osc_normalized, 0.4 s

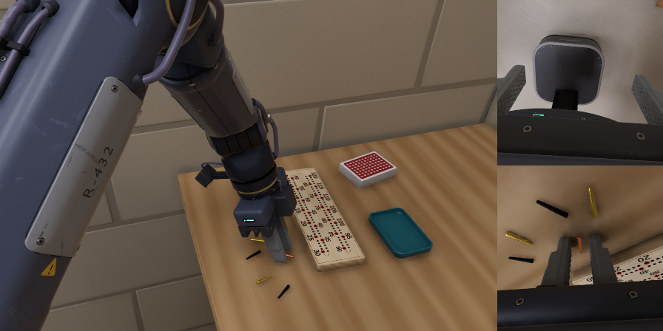R 321 -603 15, -24 -25 -94, 72 -69 0, 19. L 443 -49 292, 0 0 -100, 0 -100 0, 110. Camera -83 -354 532, 72 -34 -60, -41 -91 2

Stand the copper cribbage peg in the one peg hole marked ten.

[0.003, 0.002, 0.000, 0.000, 0.000, 0.000, 0.99, 0.000, 0.000, 0.000, 0.000, 0.000, 0.000, -1.00]
